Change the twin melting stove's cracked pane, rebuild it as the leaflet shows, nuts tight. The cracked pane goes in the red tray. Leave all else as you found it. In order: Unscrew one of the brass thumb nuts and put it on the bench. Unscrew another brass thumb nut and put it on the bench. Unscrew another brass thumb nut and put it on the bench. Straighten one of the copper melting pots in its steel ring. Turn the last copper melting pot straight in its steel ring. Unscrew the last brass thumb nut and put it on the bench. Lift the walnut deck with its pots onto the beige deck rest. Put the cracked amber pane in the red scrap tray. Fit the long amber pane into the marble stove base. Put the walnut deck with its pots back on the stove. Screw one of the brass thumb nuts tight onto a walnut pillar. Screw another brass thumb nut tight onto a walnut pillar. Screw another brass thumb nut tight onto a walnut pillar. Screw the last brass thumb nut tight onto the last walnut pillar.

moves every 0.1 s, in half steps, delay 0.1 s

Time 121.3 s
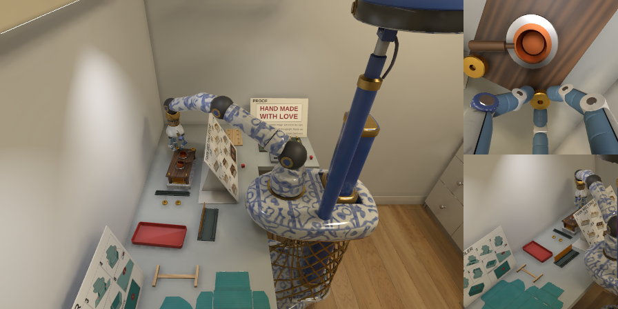C538 R431724546500600500400500494019t500482646i515508646m484509646e494638500

R499500501500392503500
R499500501501392501500
R499500501500390500500
R499500501500390500500
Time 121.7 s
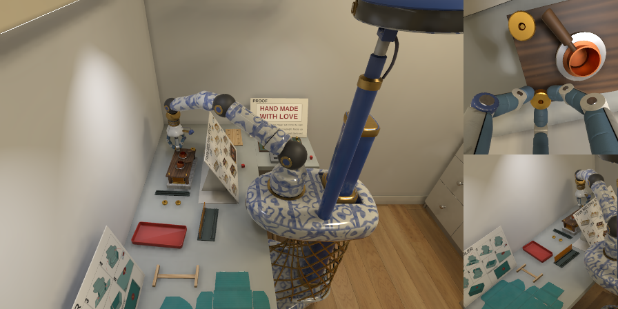C538 R431724546500600500437500422019t500482646i516508646m485509646e496638503

R497500500500392500500
R497500500500396500500
R497500500501414501500
R499500499500440503500
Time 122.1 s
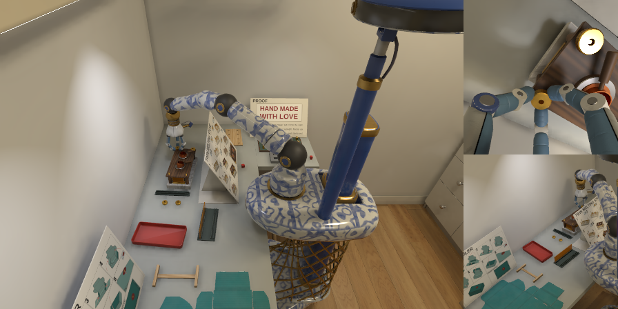C538 R431724546500600500512500401019t500483646i516509646m485509646e498639506

R499500499500468500500
hold
hold
Rt500506497i492495496m506495497
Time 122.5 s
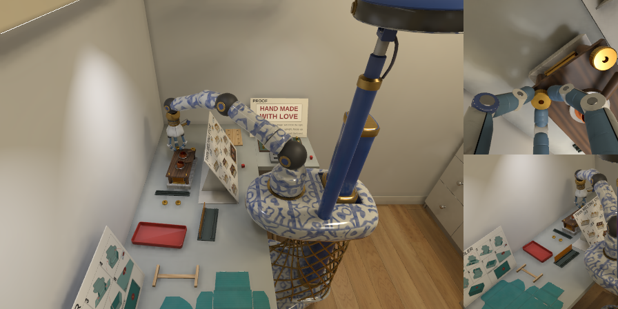C538 R431724546500600500533500405019t500483646i516509646m485510646e498639506

Rt500502499i497498499m502498499
Rt500499500i501500500m499500500
Rt500499500i501501500m499501500
Rt500498500i501501500m498501500
Rt500498500i502501500m498501500
R500500500t500496500i503502500m497502500
hold
Rt500497500m498501500
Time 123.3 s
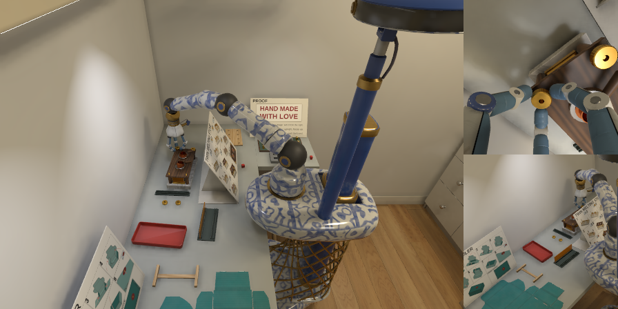C538 R431724546500600500532500405028t500478646i520511647m481511646e498639506

hold
R500500500500504500500t500499500m499500500
R500498500500522500500t500499500m499500500
R500496500500546500500
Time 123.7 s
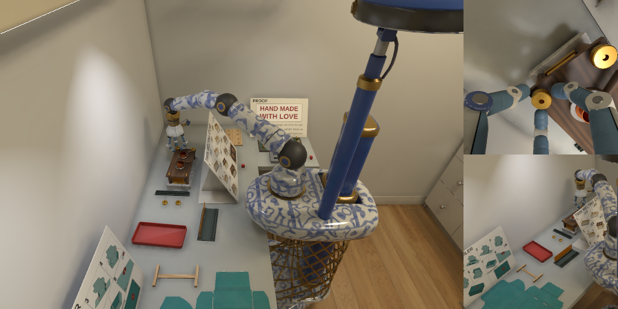C538 R431724546500600500529500404031t500476646i521512647m480512646e498639506

R500496500500576500500
R500498500500598500500
R500500500500606500500
R500500500500608500500
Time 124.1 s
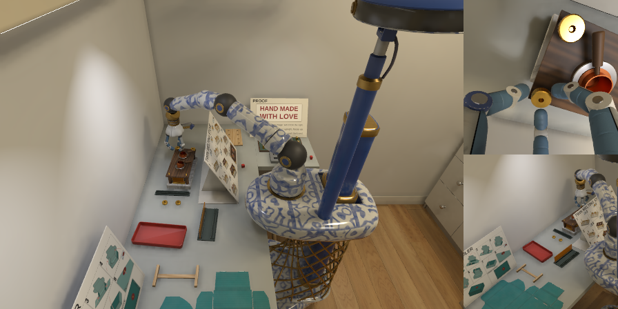C538 R431724546500600500468500405032t500476646i521512647m479512646e497638505

R501498501500608500500
R503498500500608500500
R501500499500608500500
R500500500500608500500
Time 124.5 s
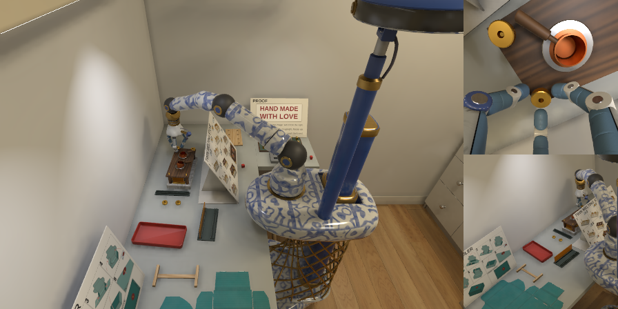C538 R431724546500600501408500460032t500476646i521512647m479512646e496637502

R500500500499610499500
R500500500499608501500
R500500500500608500500
R501500501500608500500
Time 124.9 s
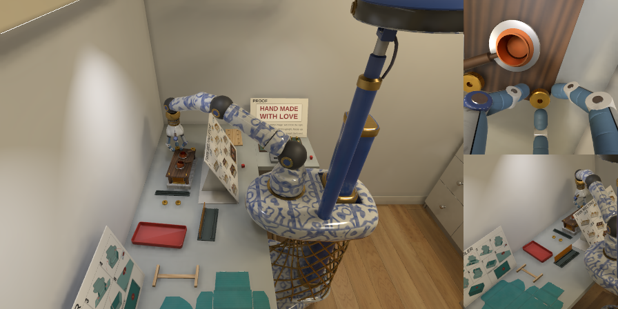C538 R431724546499600500409499541032t500476646i521512647m479512646e494638499

R500500500500608500500
R500500500500608500500
R500500500500608500500
R500500500500608500500
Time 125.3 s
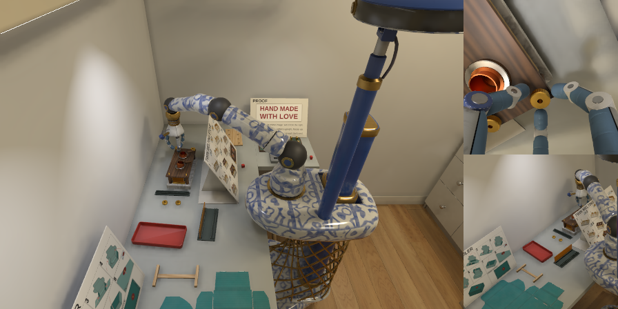C538 R431724546500600500469500595032t500476646i521512647m479512646e492639497

R500498500500608500500
R500498500500608500500e488508484
R500500500500608500500
R500500500500608500500
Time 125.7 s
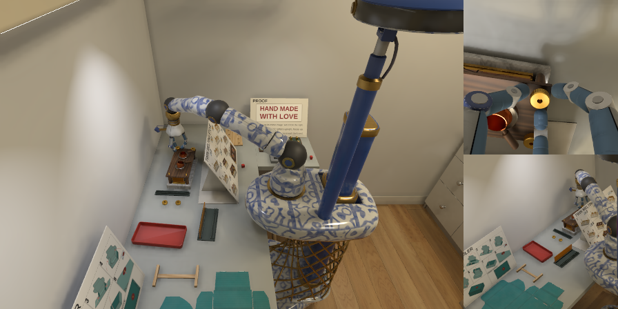C538 R431724546500600500549500587032t500476646i521512647m479512646e490640494

R501500501500608500500
R500500500500604500500
R500502500500586500500
R500502500500562500500t500502500i497498499m502499500
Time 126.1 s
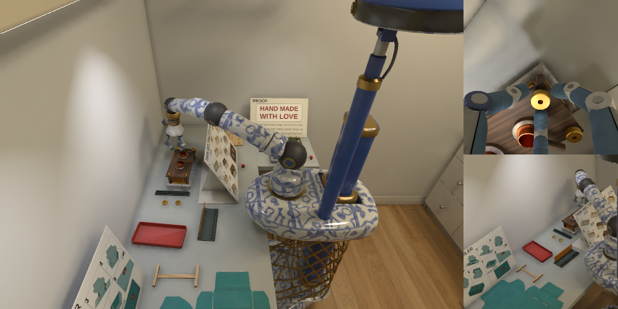C538 R431724546499600500597501526032t500476646i521512647m479512646e488642491

R500500500501532499500t500508500i495497499m506496500
Rt500510500m508495500
R500500500500500500500t500505500i496498500m504498500
Rt500499500i496498501m499500500
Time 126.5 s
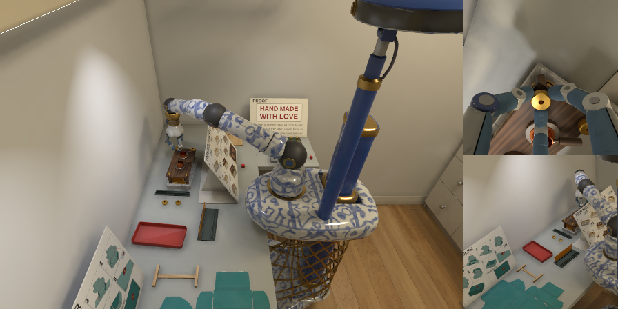C538 R431724546500600500600500505022t500482647i517509646m483510647e487642490

Rt500503499i497499499m504497498
Rt500507497i494497497m509494496
Rt500508497i494497496m510494496
R500500500500496500500
R500500500500478500500
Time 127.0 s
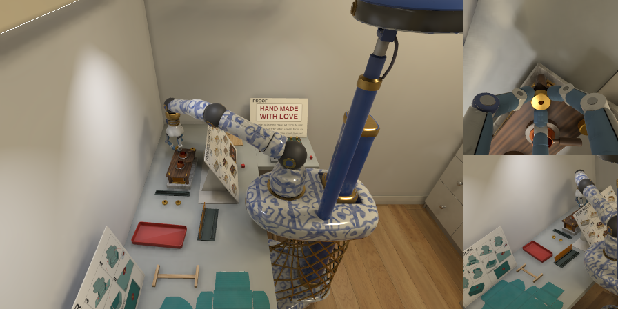C538 R431724546500600500600500505021t500483647i516509646m483510647e488642491

R500500500500452500500
R500500500500424500500i494496497
R500500500500402500500
R501500501500394500500t500508496i493494496m511496495
